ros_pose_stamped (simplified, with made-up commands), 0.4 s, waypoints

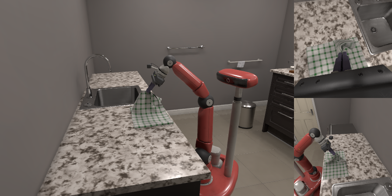R 196 -329 1072, 24 -54 -81, -75 -63 20, 2. Camera 1134 317 1415, -77 -54 -33, -57 82 -3
pose: {position: {x: 0.1965, y: -0.3285, z: 1.0717}, orientation: {x: 0.874, y: -0.373, z: 0.226, w: 0.213}}
gripper: {position: 0.0022}

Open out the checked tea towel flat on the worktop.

pose: {position: {x: 0.2967, y: -0.2207, z: 1.1434}, orientation: {x: 0.835, y: -0.349, z: 0.398, w: 0.151}}
gripper: {position: 0.0000}
